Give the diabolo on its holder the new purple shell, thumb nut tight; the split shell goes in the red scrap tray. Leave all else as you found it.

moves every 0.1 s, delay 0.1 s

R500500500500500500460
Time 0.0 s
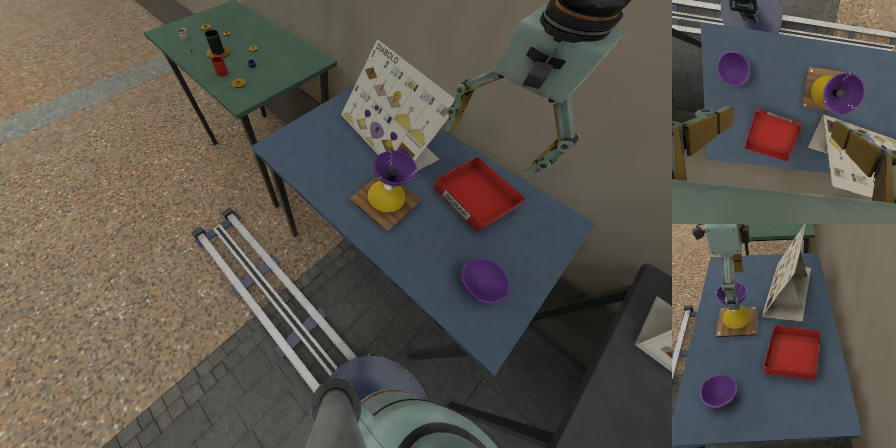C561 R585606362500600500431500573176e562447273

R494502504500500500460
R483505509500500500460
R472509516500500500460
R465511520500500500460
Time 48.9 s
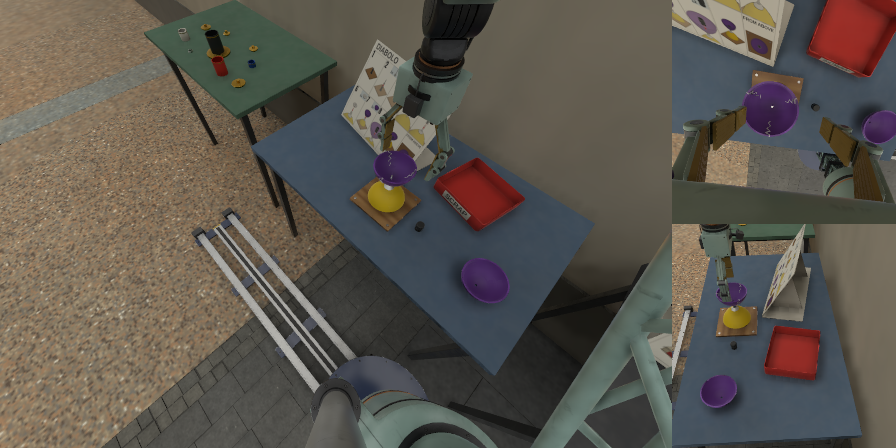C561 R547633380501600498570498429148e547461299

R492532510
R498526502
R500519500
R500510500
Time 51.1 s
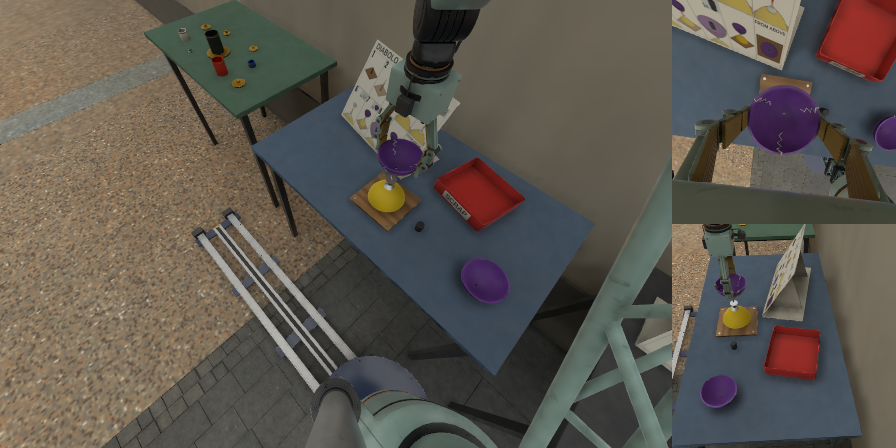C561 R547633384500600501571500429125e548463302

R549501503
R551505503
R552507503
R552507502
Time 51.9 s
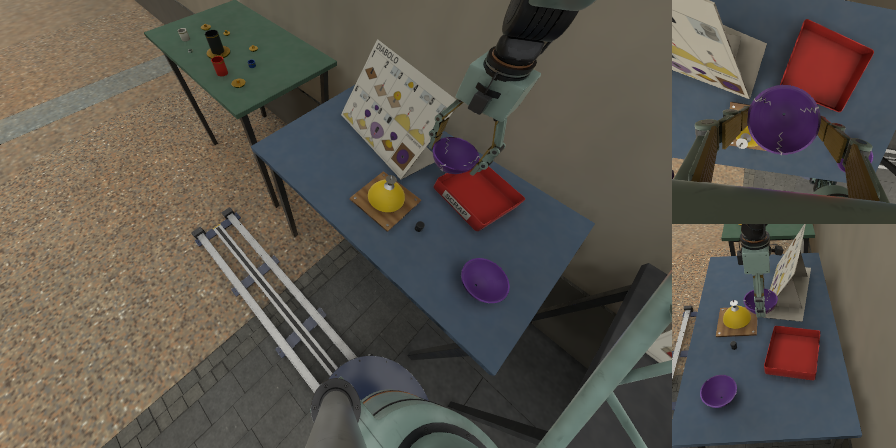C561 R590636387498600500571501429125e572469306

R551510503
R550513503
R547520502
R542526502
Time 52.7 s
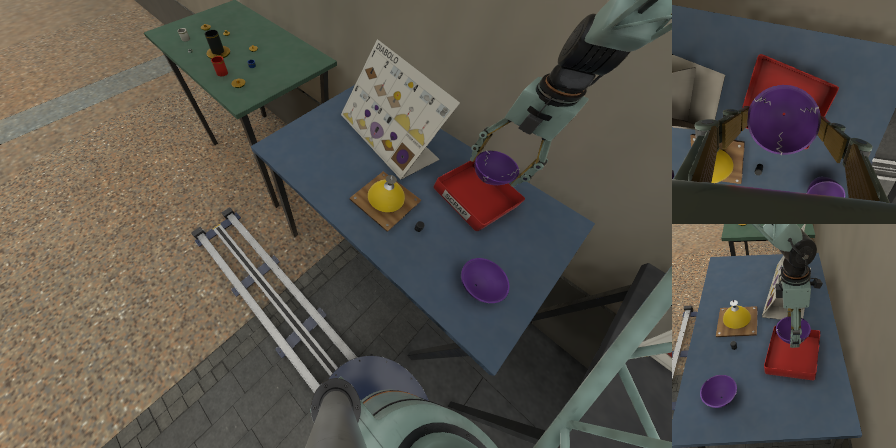C561 R623655389498600499571501429125e593484317

R499513499
R498504500
hold
hold
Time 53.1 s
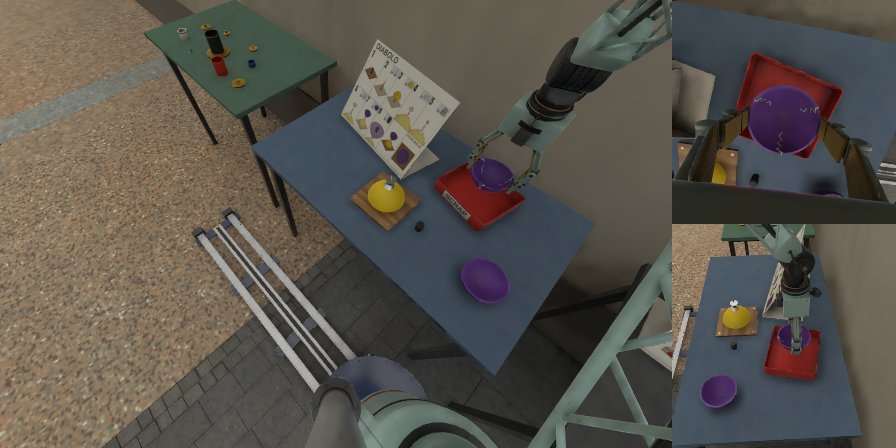C561 R623660389500600500571500429125e593485318

R500509500
R501517500
R501525501
R500527500
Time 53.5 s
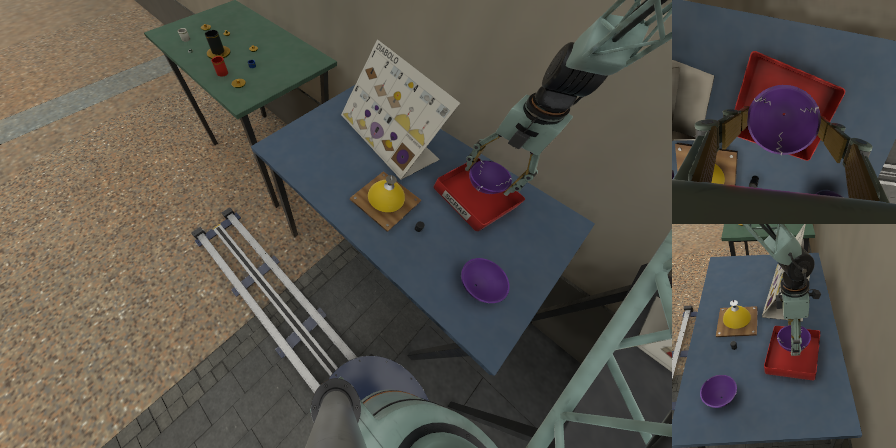C561 R623664389500600500571500429125e595489321

R500525501
R500519500
R500511500
R501507500500500500521
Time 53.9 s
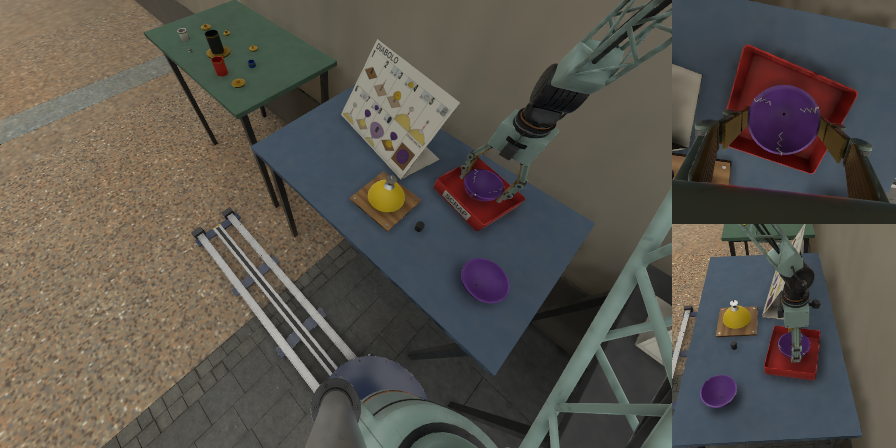C561 R623674389500600500571500429125e596494325

hold
R500501500
hold
hold
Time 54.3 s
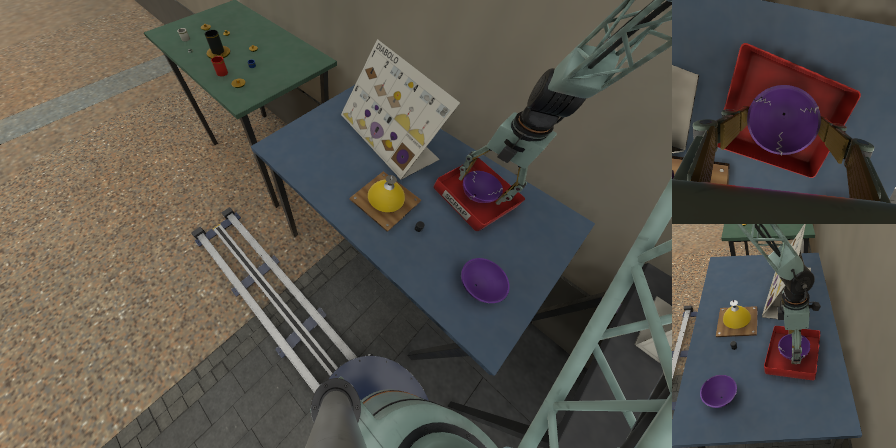C561 R624675389500600500571500429141e597495326

hold
hold
hold
R500487500
R500473499500500500506
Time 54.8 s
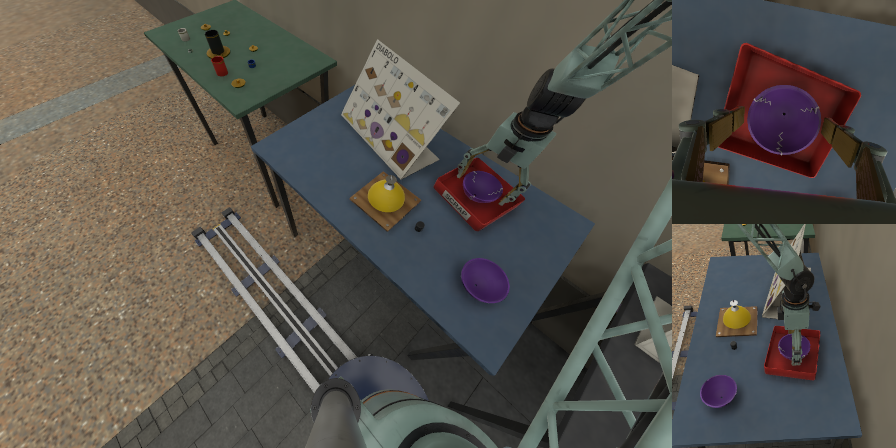C561 R624675389500600500571500429146e596494325

R498461493
R496460485
R492469469
R489481456
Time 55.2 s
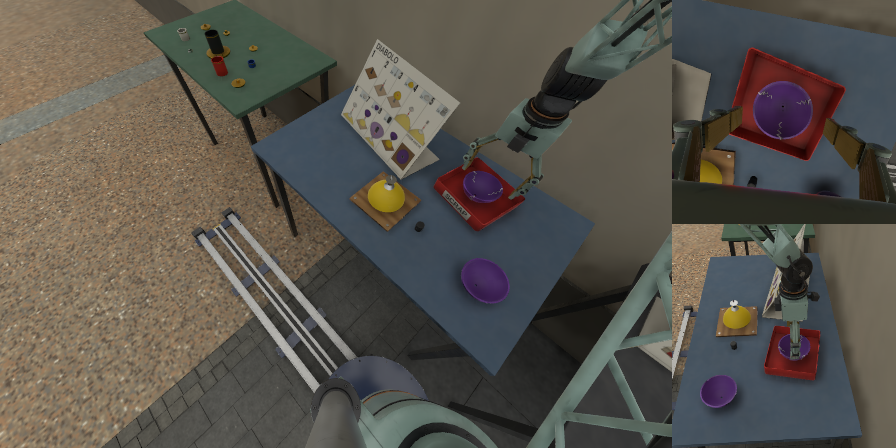C561 R623659385500600501571500429152e592481314

R487493448
R487498446
R487500446
R487501446
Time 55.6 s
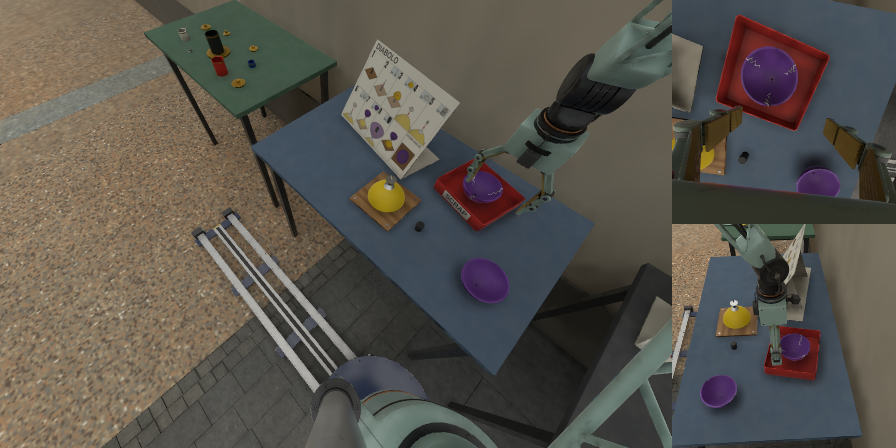C561 R618656366501600502571501429152e591473306

R486500446
R486500446
R487500446
R487501446
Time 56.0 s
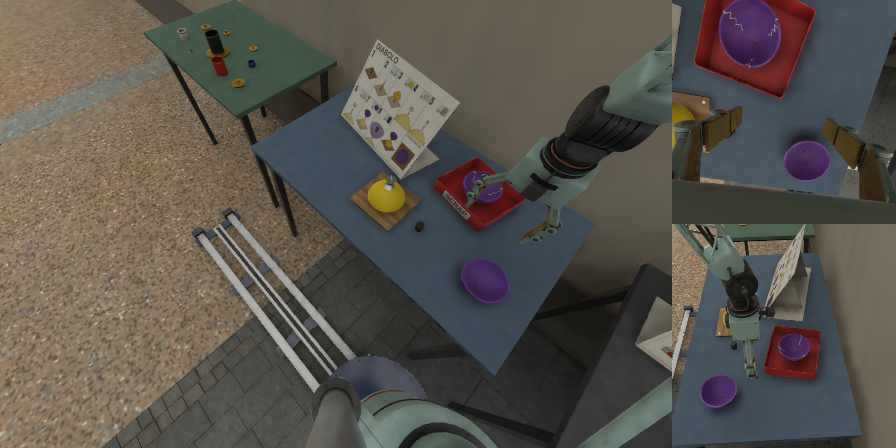C561 R612656340500600502571501429152e589464293

R486501446
R486503448
R488509454
R491515463
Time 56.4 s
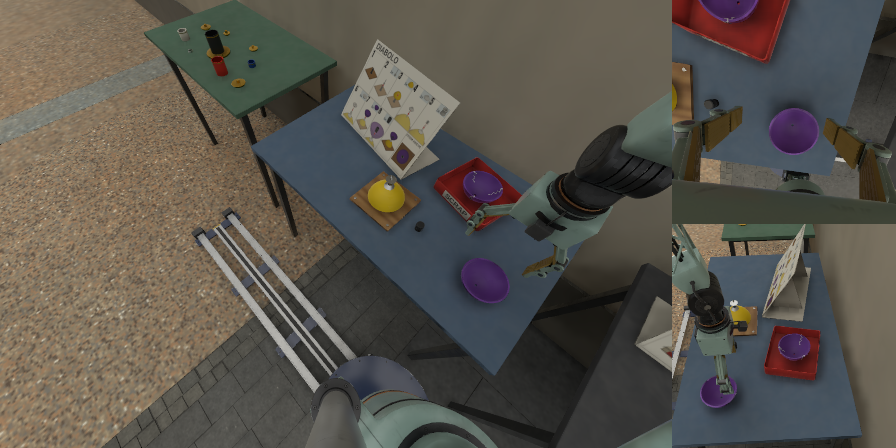C561 R606657318500600502571501429152e590460286

R494519477
R497519488
R499513497
hold
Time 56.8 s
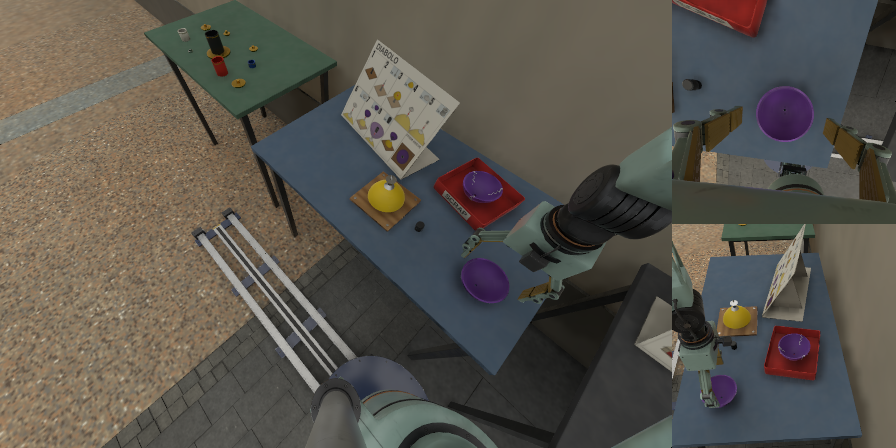C561 R604665308500600500571500429152e594464291

R500500499
hold
hold
hold
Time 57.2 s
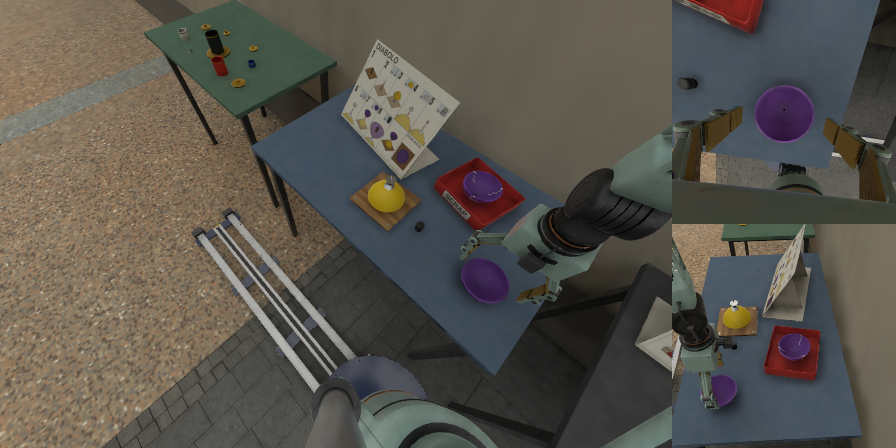C561 R604665308500600500571500429152e594464291

R500509500
R500518500
R501523500
R500520499
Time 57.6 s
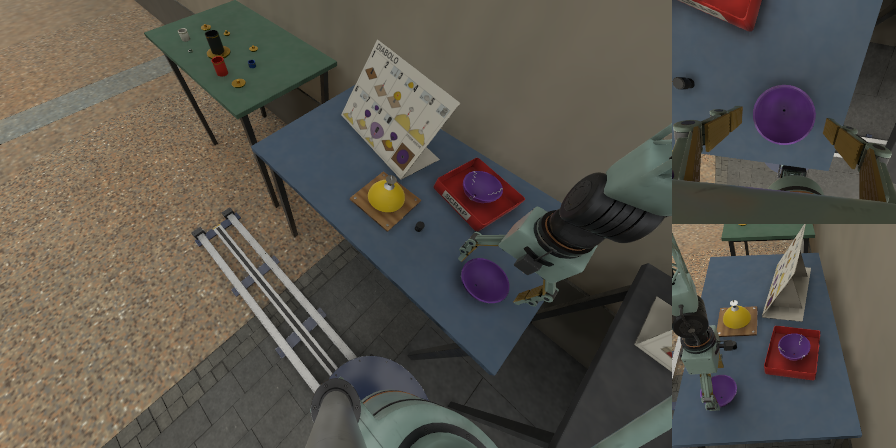C561 R604670308500600499571500429152e598470297

R499515500
R500510500
R500505499
hold
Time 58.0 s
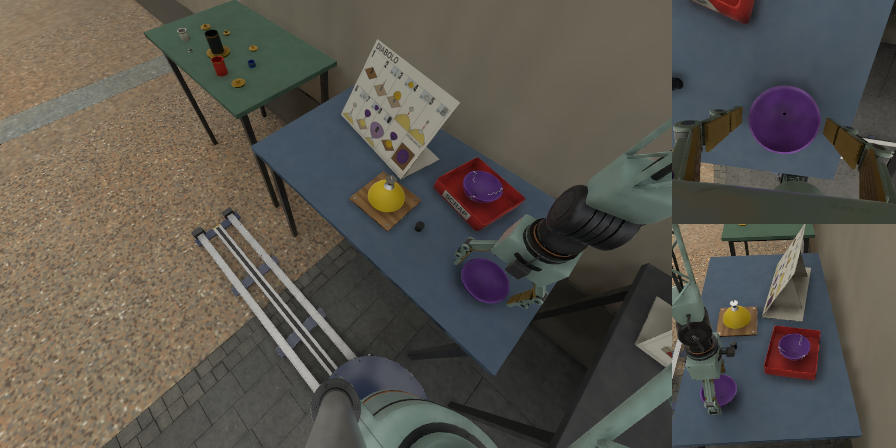C561 R604676308500600499571500429152e601474302

hold
R500499500501500500461
hold
R500500500500500500500
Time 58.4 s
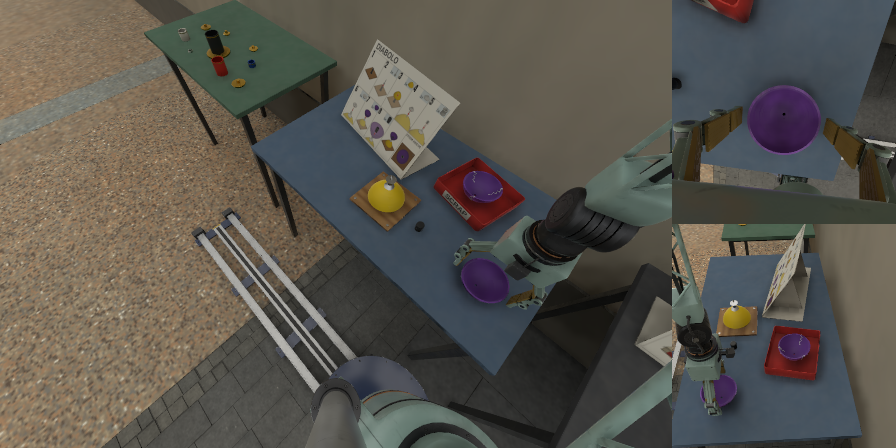C561 R604676308500600500571500429147e601474301

hold
hold
hold
hold
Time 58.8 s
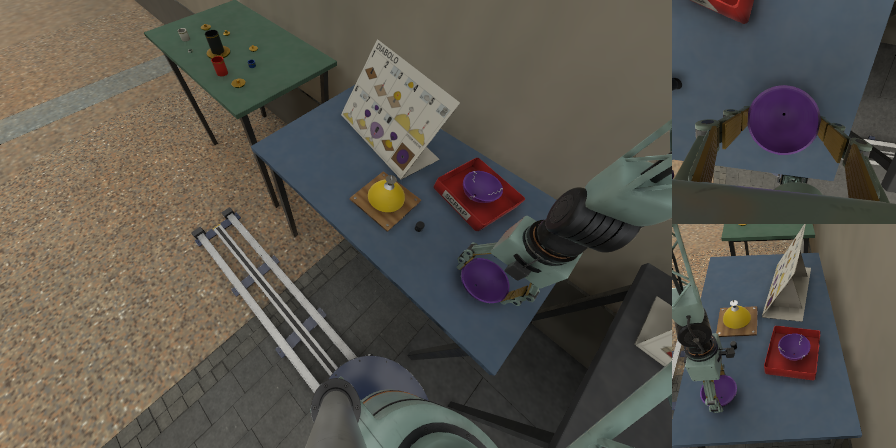C561 R604676308500600500571500429124e600474301

hold
R500493500
R500484500
R500474500
R500466500
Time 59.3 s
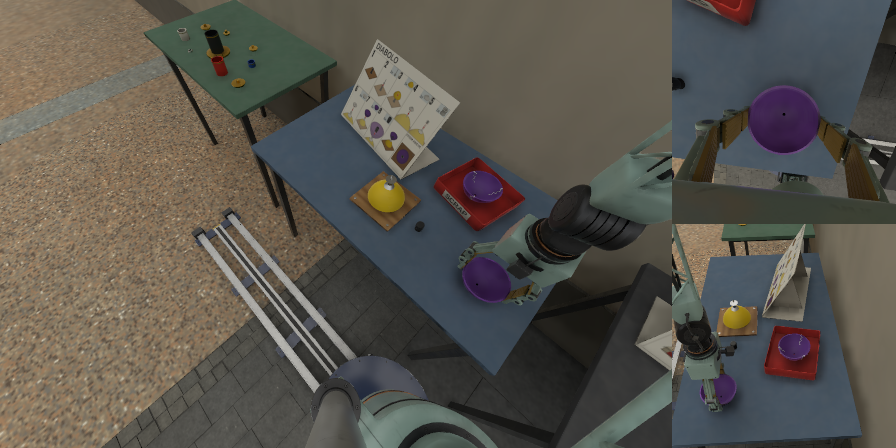C561 R604672308500600500571500429124e597468296

R500456500
R499449500
R497447503
R494449509
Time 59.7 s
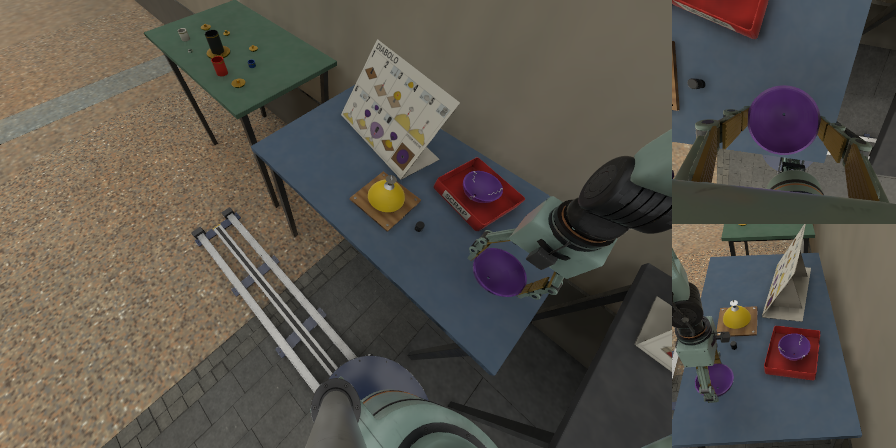C561 R604655308500600501571500429124e588457281

R486457519
R478468529
R471483538
R467493543
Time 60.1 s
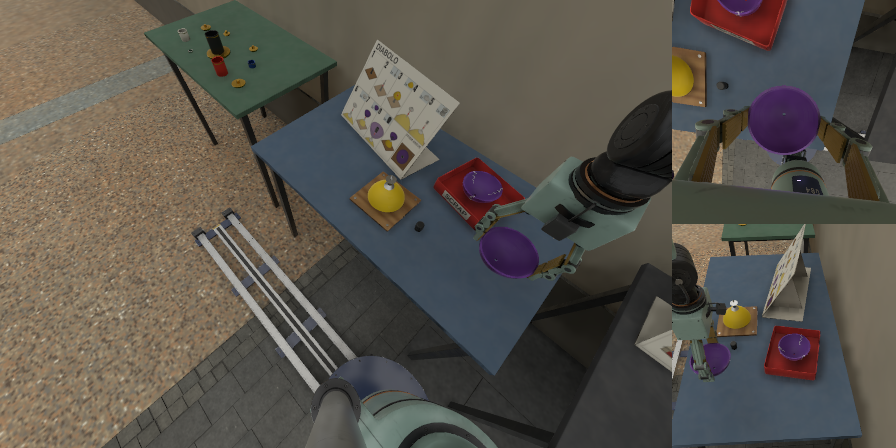C561 R597635317501600500570499429124e572447268

R466500545
R465501544
R465501544
R465501544
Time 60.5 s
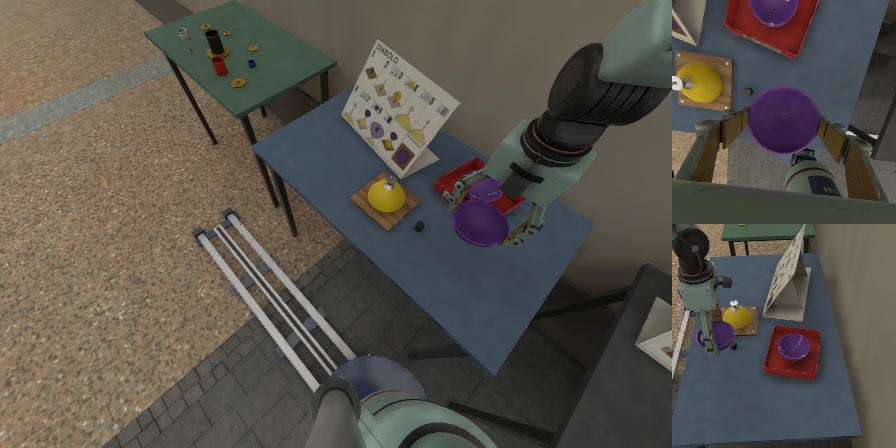C561 R583635335502600498570497429124e564450278

R466501544
R466501543
R465501543
R465501543
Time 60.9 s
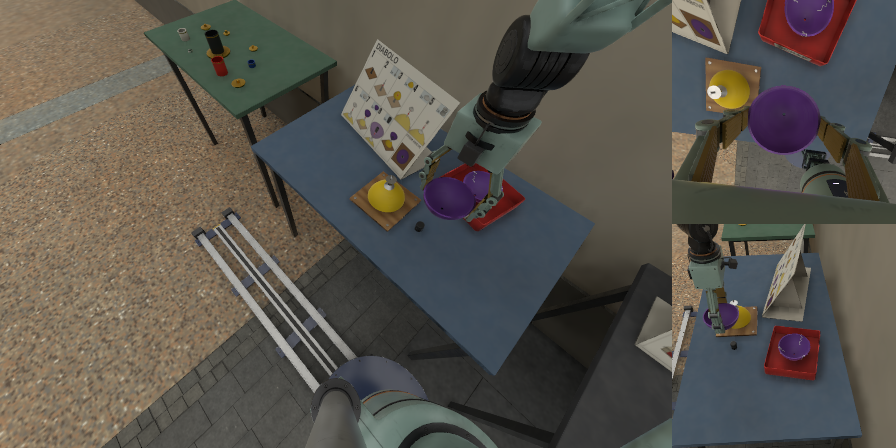C561 R568635353501600498571498429124e556455288

R465501545
R465501544
R467502542
R470505539
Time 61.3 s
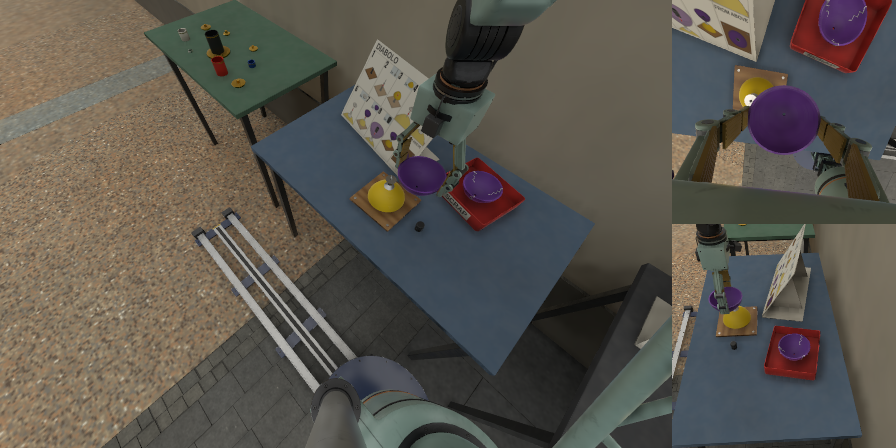C561 R554635372501600498570498429124e549460298

R475509532
R482514523
R490515513
R496512506
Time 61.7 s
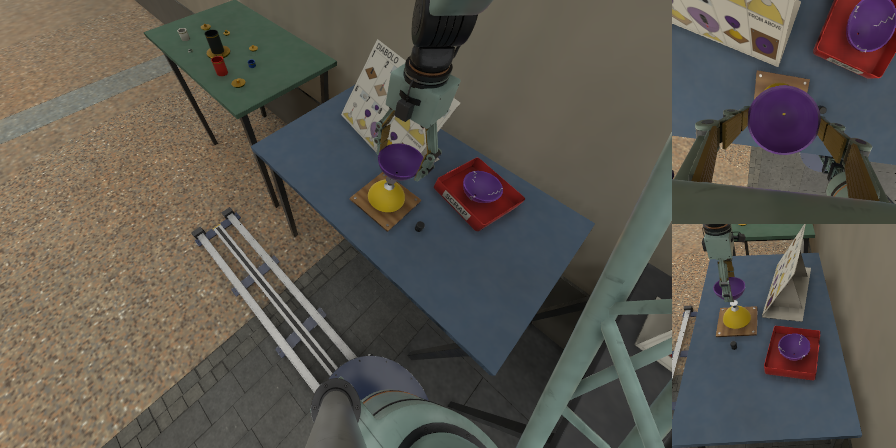C561 R544639383501600498571498429124e545466307

R499507502
hold
hold
hold
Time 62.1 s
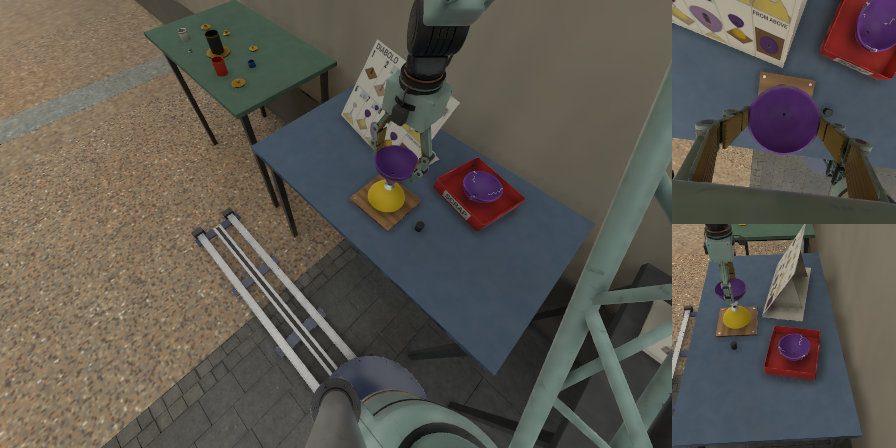C561 R544641384500600500571500429124e545467307

hold
R500502500
R499504500
R499506500
R500506500
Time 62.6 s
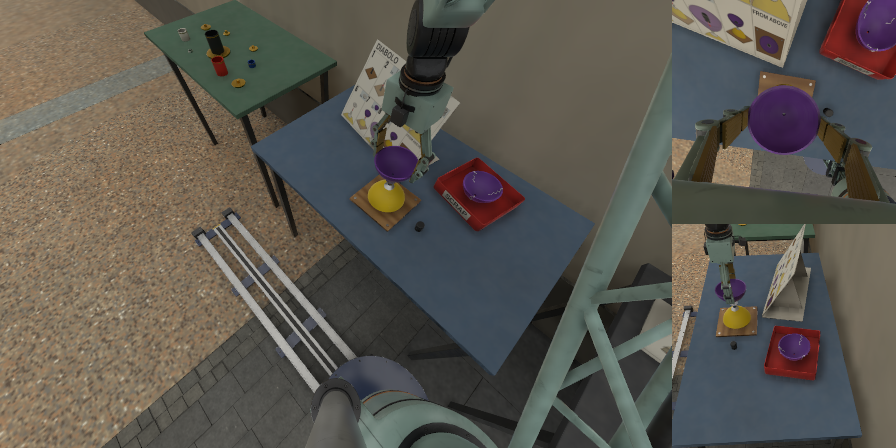C561 R543642384500600500571500429124e545467308

R501505500
R500505500
R500505500
R500505500
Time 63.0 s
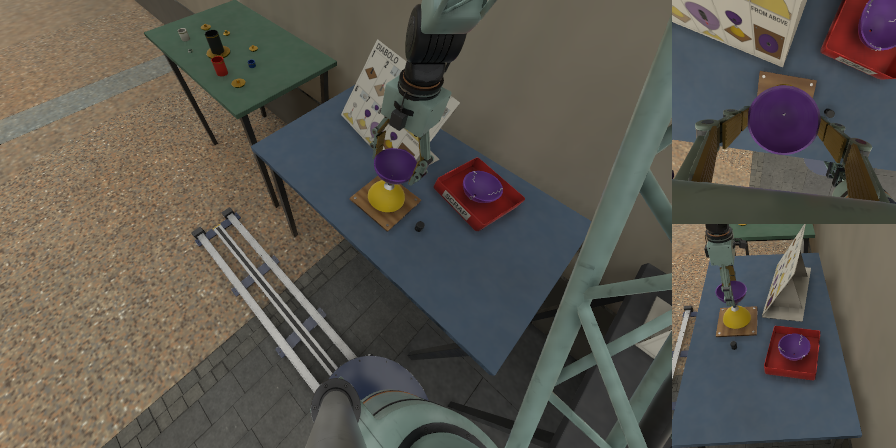C561 R543645384500600500571500429124e545469310

R500505500
R500505500
R500506500
R500500500
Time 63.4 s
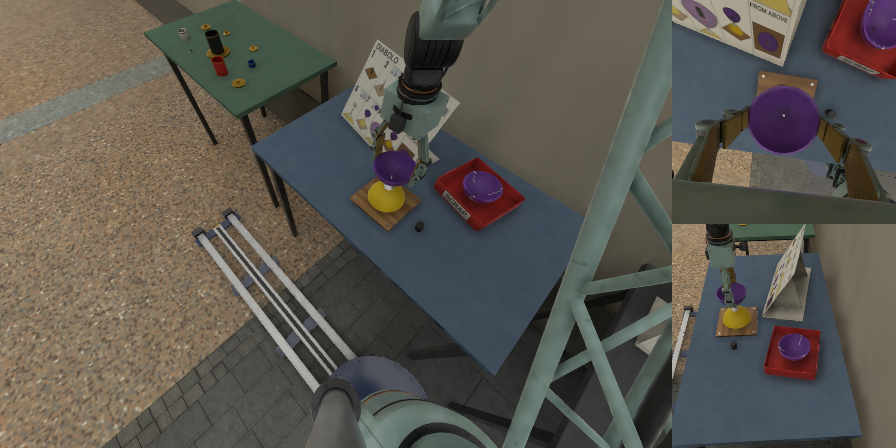C561 R544647384500600500571500429124e545470311

hold
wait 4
R500500500500500500527
hold
hold
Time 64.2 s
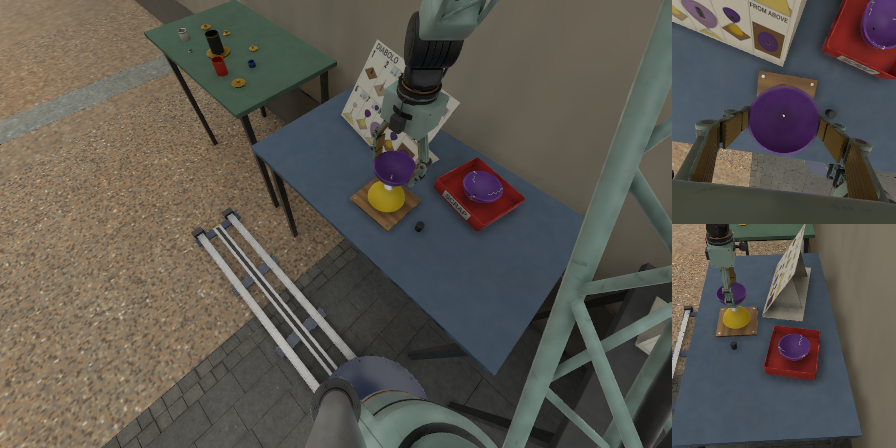C561 R544647384500600500571500429126e545469311

hold
hold
hold
hold
R500490500
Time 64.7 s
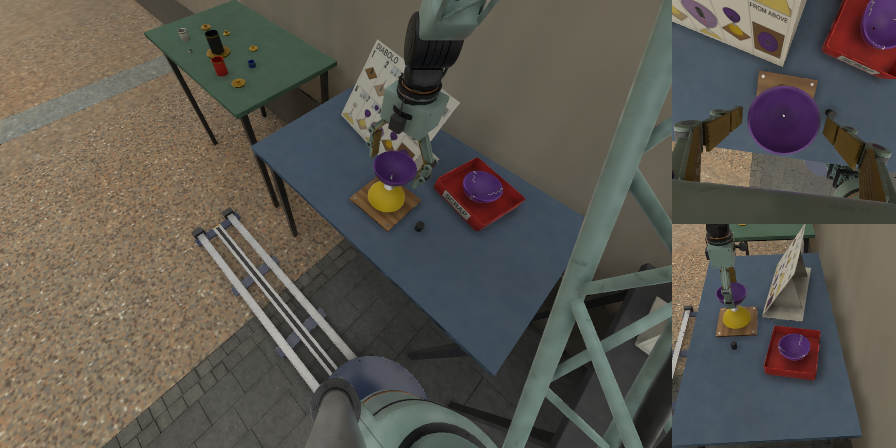C561 R544647384500600500571500429152e545469311

R500478500
R505468494
R513467486
R523476475
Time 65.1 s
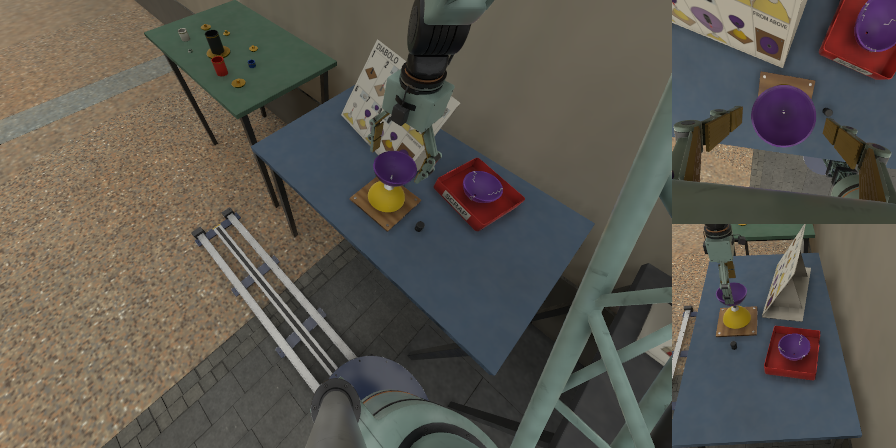C561 R545637382500600500571500429152e546463302

R529488466499500500460
R533498462499500500460
R534501461499500500460
R533509463
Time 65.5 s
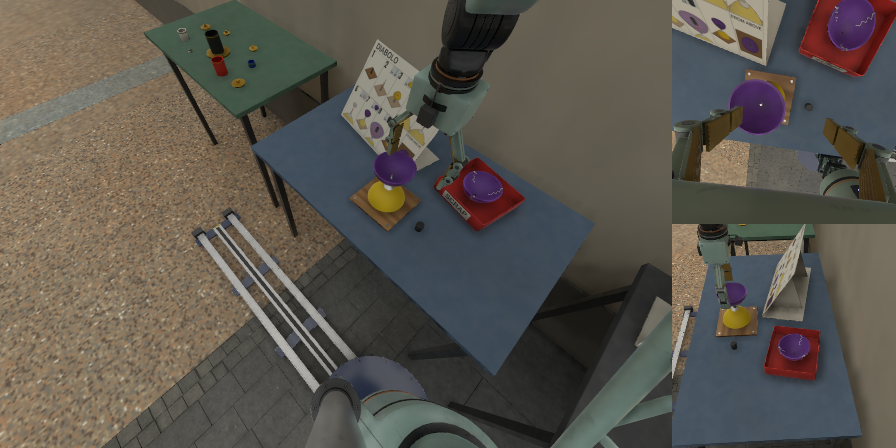C561 R556632370499600501571501429151e552457293

R529520467498500499460
R520534477498500498460
R511545487498500498460
R504551495499500498460
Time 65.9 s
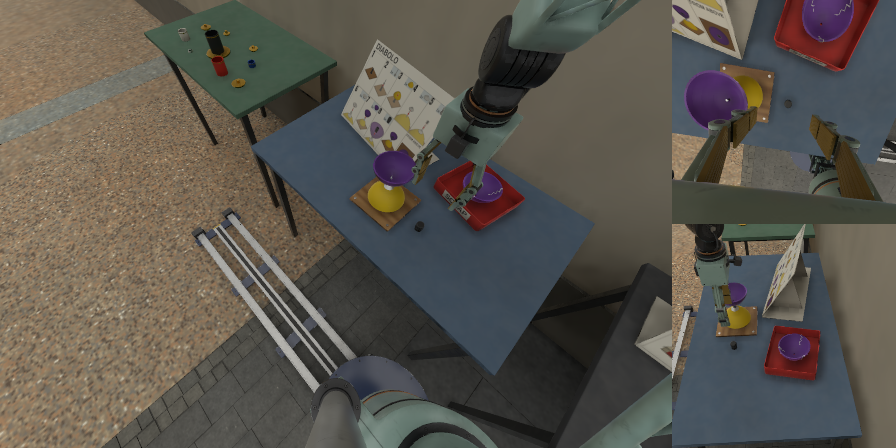C561 R568642357499600501571502429090e560459296

R501552499499500499467
R499546499
R500540500
R499530500
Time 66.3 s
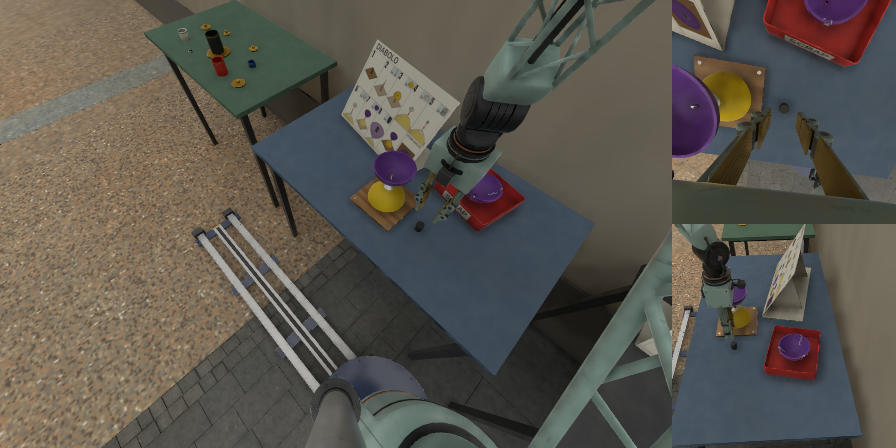C561 R569663355499600499571500429050e562471312

R500523500
R500513500
hold
hold
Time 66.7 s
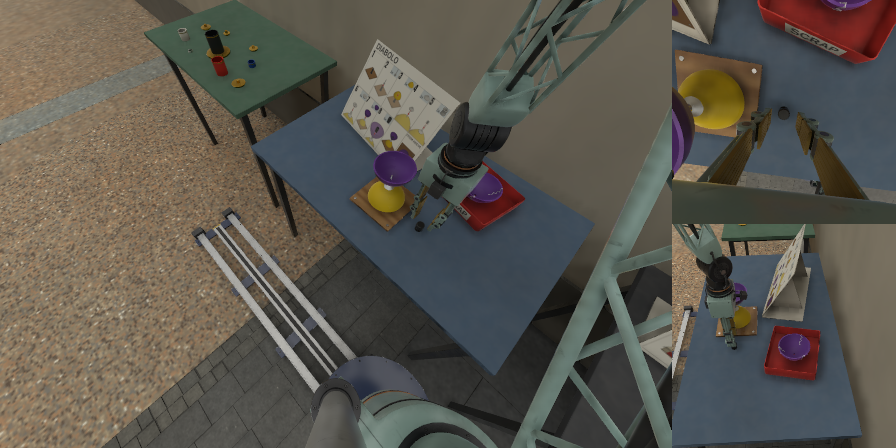C561 R569672356500600499571500429050e563476317

hold
R500512500
R500523500
R500524500
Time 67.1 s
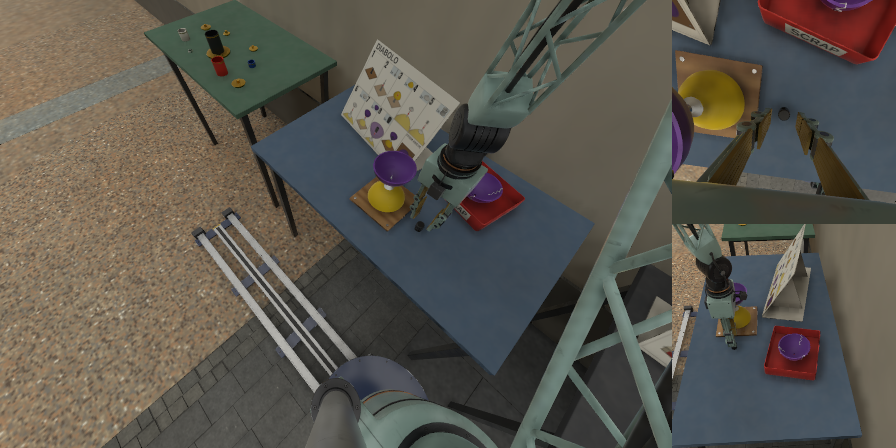C561 R569674356500600500571500429050e564479321

R500514499
R500506499
R500503501
hold
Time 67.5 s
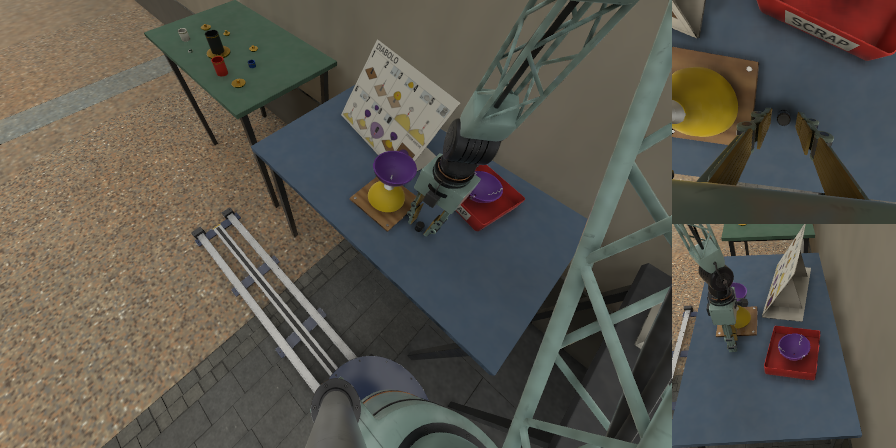C561 R569680356500600500571500429050e564482324

R500499500500500500460
R500500500500500500460
R500500500500500500460
R500500500500500500460
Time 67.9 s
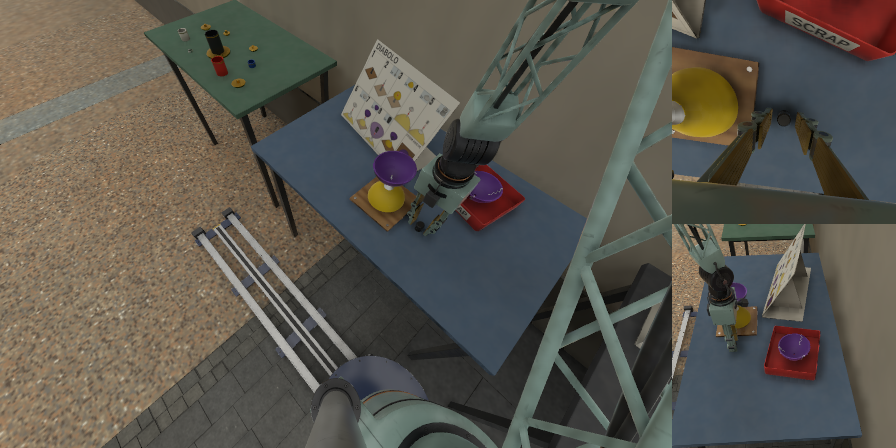C561 R569680356500600500571500429035e564482324

R500500500500500500471
hold
R500500500
hold
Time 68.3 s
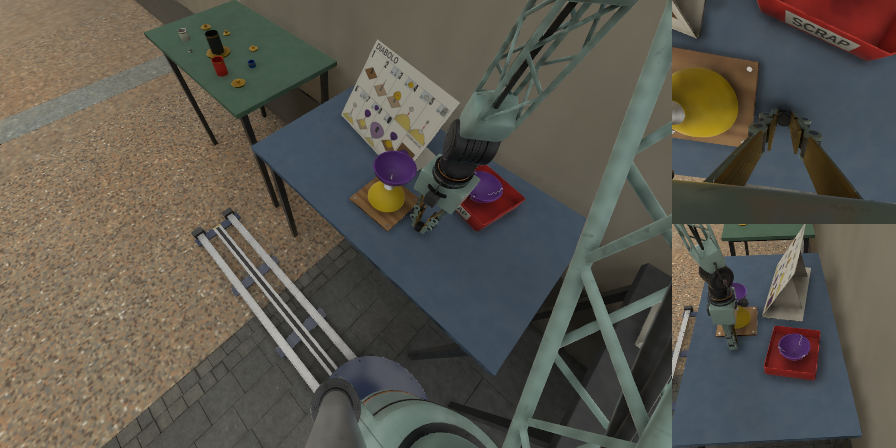C561 R569680356500600500571500429024e564482324

hold
R500491500500496500500
R500480500500492500500
R500468499500491500500
R500462500500491500500
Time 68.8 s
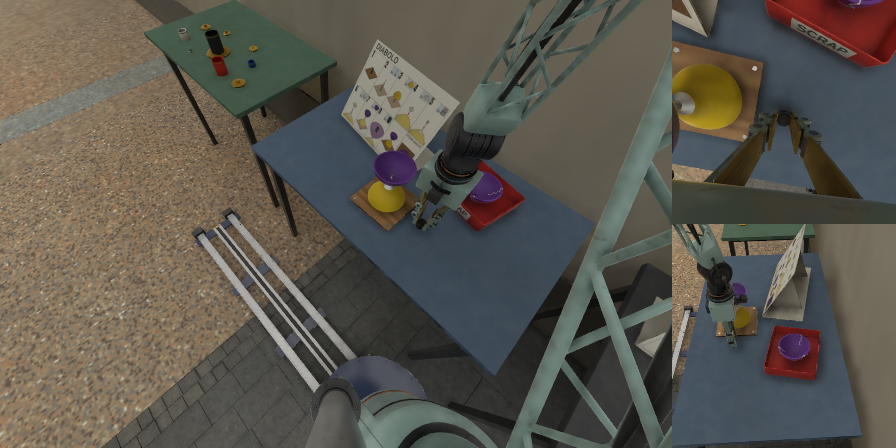C561 R569672356500600501577500436024e563476317

R500455500499491500500
R500451500499491500500
R500450500499491500500
R500450501499491500500
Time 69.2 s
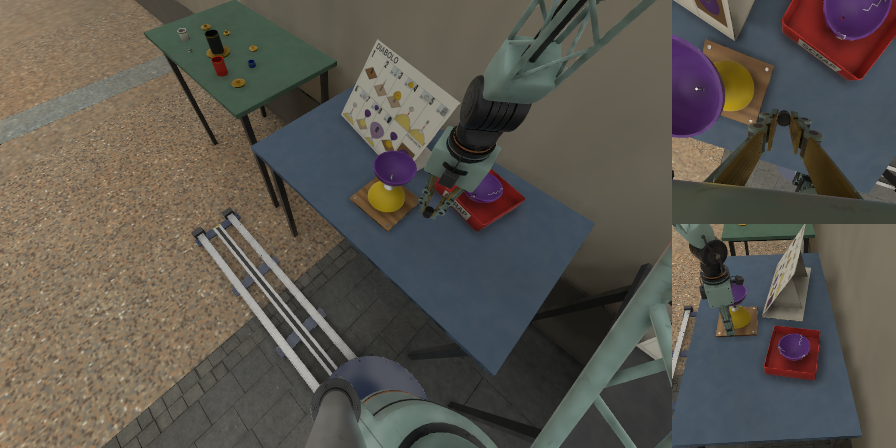C561 R569652356500600501585500447024e560463301

R498450503499491500500
R495452506498490500500
R486460516499490500500
R477472527499491501500
